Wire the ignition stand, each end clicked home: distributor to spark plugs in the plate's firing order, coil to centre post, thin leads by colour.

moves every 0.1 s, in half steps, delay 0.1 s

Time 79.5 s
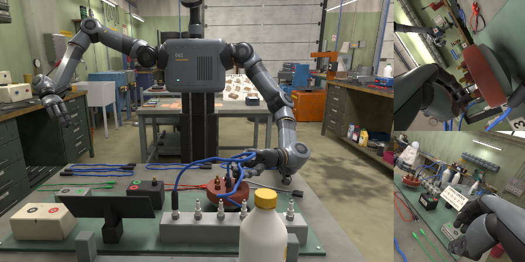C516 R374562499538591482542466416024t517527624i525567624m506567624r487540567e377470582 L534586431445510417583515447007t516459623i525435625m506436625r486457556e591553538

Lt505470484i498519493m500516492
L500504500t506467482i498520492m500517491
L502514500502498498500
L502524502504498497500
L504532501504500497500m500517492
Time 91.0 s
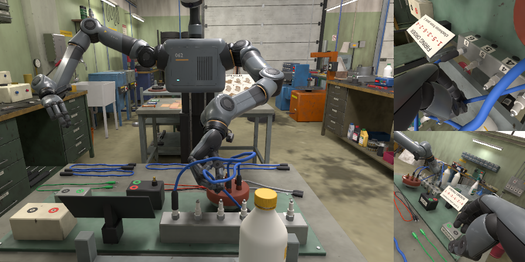C516 R374562499538591482542466416024t517527624i525567624m506567624r487540567e377470582 L513574394536551422590460516000t517460624i524450625m506455621r486457556e569525503

L492468522480512490500
L491466524476510495500
L488466529475506499500
L486466531474504503500
L479466535473502506500
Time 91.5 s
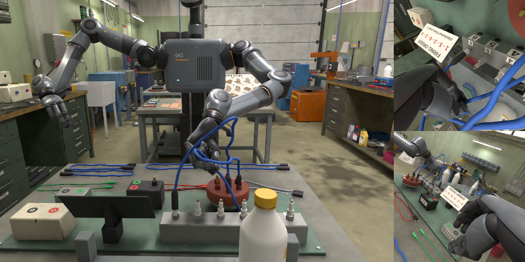C516 R374562499538591482542466416024t517527624i525567624m506567624r487540567e377470582 L510565401531532411589457516000t517460624i524450625m506455621r486457556e577527507

L471468539475502507500
L460474541481498508500
L451482541489496508500
L449490539500494510500
L454496536511490512500
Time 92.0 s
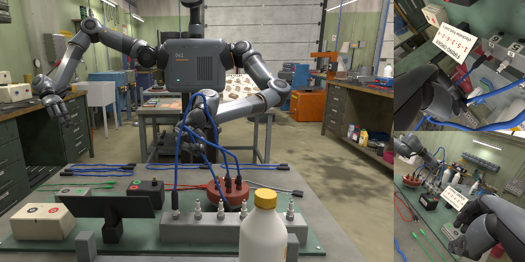C516 R374562499538591482542466416024t517527624i525567624m506567624r487540567e377470582 L500558411531519407592467523000t517460624i524450625m506455621r486457556e578536512

L465498530519490512500
L478502521523490512500
L487504515522490510500
L490506512524492509500e487488488
L490506512524492509500e489486488
